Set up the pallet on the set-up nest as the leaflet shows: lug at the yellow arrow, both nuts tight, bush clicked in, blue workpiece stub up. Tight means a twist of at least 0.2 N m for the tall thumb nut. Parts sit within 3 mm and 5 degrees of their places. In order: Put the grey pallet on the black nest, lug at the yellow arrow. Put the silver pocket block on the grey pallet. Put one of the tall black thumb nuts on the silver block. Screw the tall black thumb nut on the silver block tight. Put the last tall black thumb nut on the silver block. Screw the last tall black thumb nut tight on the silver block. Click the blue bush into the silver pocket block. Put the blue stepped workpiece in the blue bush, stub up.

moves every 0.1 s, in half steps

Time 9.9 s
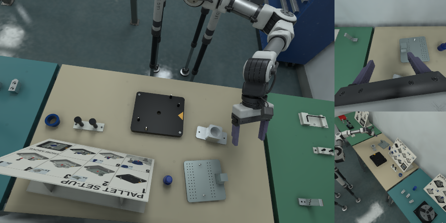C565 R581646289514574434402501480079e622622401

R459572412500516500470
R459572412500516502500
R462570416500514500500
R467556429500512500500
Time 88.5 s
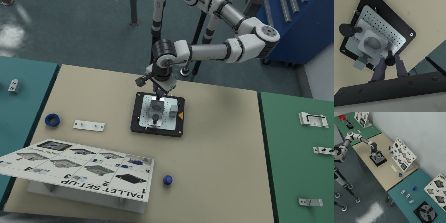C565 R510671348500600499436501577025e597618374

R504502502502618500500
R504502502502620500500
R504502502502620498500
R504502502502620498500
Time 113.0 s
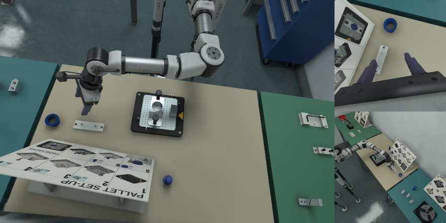C565 R436670330457588480458500591072e548629357

R390530469486472522500
R391530467486472520500
R396526468486472518500
R414522474486478514500
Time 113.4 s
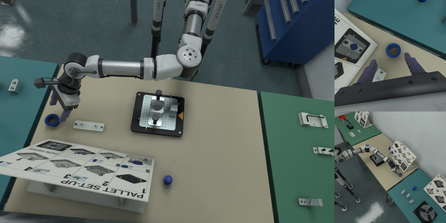C565 R414676324451580465441499581072e529633359

R438516483489484511500
R469508490493490507500
R489504495
hold
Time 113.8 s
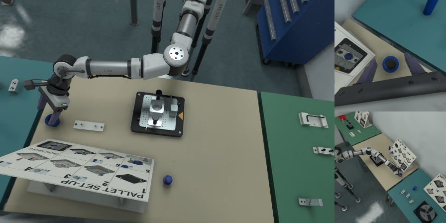C565 R403678321450574455433500574072e522635361

hold
R500500500
R502508500
R506524497
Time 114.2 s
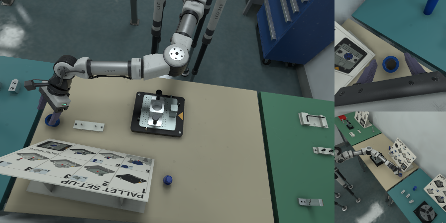C565 R403679321450574455433500574072e522636361

R507538495
R504540496
R500530496
hold
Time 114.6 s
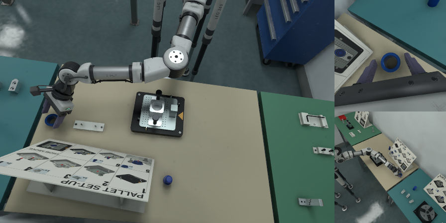C565 R404686320450574455433500574072e522639361

hold
R500500500
R500500500
R500500500500500500460
R500500500500500500460
R500500500500500500460
hold
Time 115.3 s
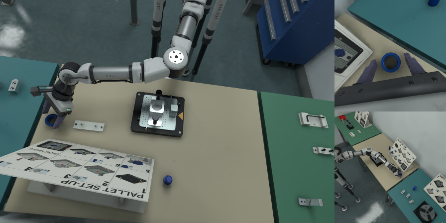C565 R404687320450574455433500574072e522639361

R500500500500500500460
R500500500500500500460
R500500500500500500490
R500500500500500500490
R500500500500500500490
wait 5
R510480503
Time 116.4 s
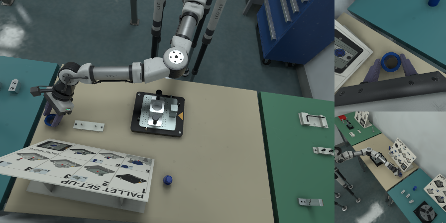C565 R404687320450574455433500574050e522640361

R527462503500496500500
R559452505500492500500
R586460510502488500500
R602466512500484500500
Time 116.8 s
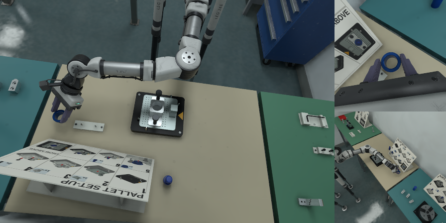C565 R414679321452574453430500571050e532636359

R606468514500484500500
R606472514502484498500
R608474513502484498500
R608478513502484500500
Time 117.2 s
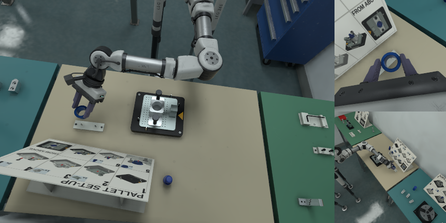C565 R439672324458574447421500562050e551635358

R610478513500484500500
R610478513500482500500
R610478513500482500500
R610480513502484498500
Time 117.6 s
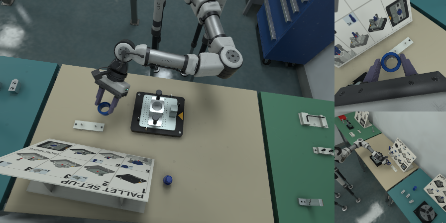C565 R461668327464574442415499552050e569634361

R610482513502484498500
R610482513502484500500
R610480513500482500500
R612482513500482500500
